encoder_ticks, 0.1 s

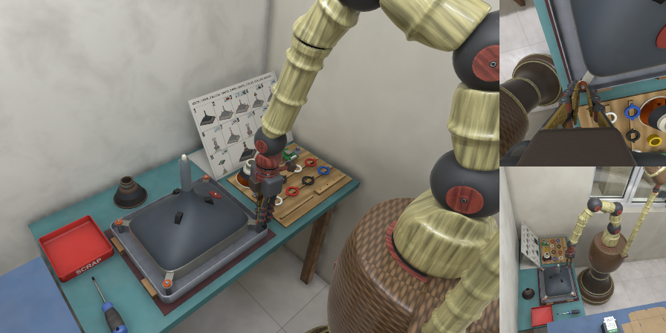R joints -1 14 48 103 1 15 -70, 453 10 71, 0 1 -100, 94 -35 0, 15. Torso joints 227. Base. Camera 81 609 834, 45 -63 -63, -79 -61 5
2036,2205,2590,3224,2064,2217,1251,15,227,0,0,2048

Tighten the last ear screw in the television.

2033,2205,2592,3218,2040,2218,919,15,227,0,0,2048
